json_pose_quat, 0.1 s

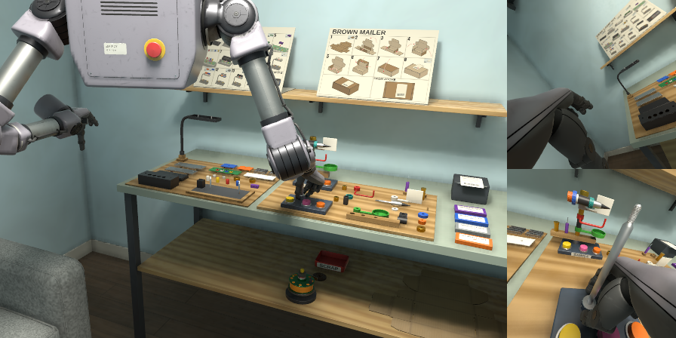R 391 -424 830, 22 24 -95, 73 -68 0, 29, tips 13 25 124, 22 68 125, 5 69 126, -12 43 56, -28 40 51. L 339 310 1030, 50 0 -86, -86 0 -50, 96, tips 15 12 123, 26 -105 124, 5 -106 125, -16 -106 122, -40 -102 103. Base. Camera -1063 -324 1377, 95 5 -30, 6 -100 2
{"right": {"position": [0.391, -0.424, 0.830], "rotation": [0.067, -0.904, -0.394, -0.150], "gripper": 0.029, "thumb": [0.013, 0.025, 0.124], "index": [0.022, 0.068, 0.125], "middle": [0.005, 0.069, 0.126], "ring": [-0.012, 0.043, 0.056], "little": [-0.028, 0.040, 0.051]}, "left": {"position": [0.339, 0.310, 1.030], "rotation": [0.185, -0.682, 0.683, -0.184], "gripper": 0.096, "thumb": [0.015, 0.012, 0.123], "index": [0.026, -0.105, 0.124], "middle": [0.005, -0.106, 0.125], "ring": [-0.016, -0.106, 0.122], "little": [-0.040, -0.102, 0.103]}, "base": [0.000, 0.000, 0.000]}

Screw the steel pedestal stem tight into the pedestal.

{"right": {"position": [0.391, -0.424, 0.831], "rotation": [0.099, -0.810, -0.561, -0.142], "thumb": [0.014, 0.024, 0.124], "index": [0.022, 0.068, 0.126], "middle": [0.005, 0.069, 0.125], "ring": [-0.012, 0.040, 0.062], "little": [-0.028, 0.039, 0.055]}, "left": {"rotation": [0.185, -0.682, 0.683, -0.183]}}
